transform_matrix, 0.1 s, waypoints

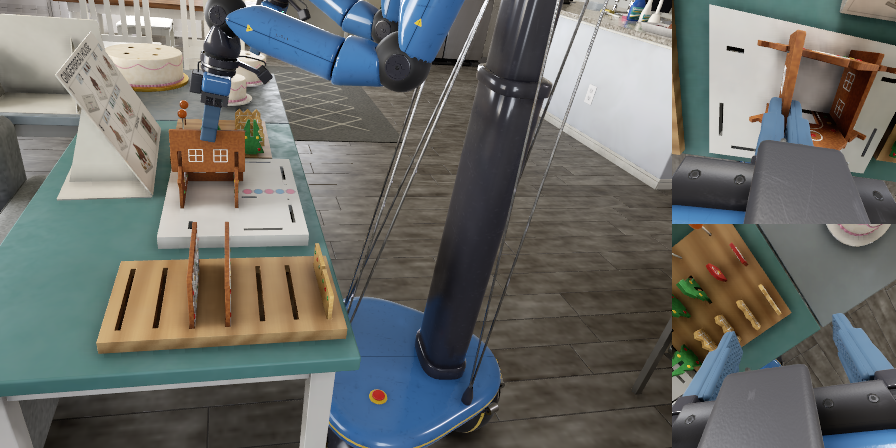R 414 -449 253, 28 -20 -94, -32 -94 10, 94. L 502 73 182, 17 2 -99, 10 -100 0, 7. Base. Camera 378 1033 549, -13 -86 -50, -99 10 9
right matrix: 0.906 -0.320 0.276 0.414 -0.273 -0.942 -0.196 -0.449 0.322 0.103 -0.941 0.253; gripper: 0.094
left matrix: 0.981 0.095 0.167 0.502 0.094 -0.995 0.018 0.073 0.168 -0.002 -0.986 0.182; gripper: 0.007
base: 0.000 0.000 0.000

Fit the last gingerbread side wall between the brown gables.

left matrix: 0.981 0.092 0.169 0.502 0.091 -0.996 0.014 0.073 0.170 0.001 -0.985 0.176; gripper: 0.008
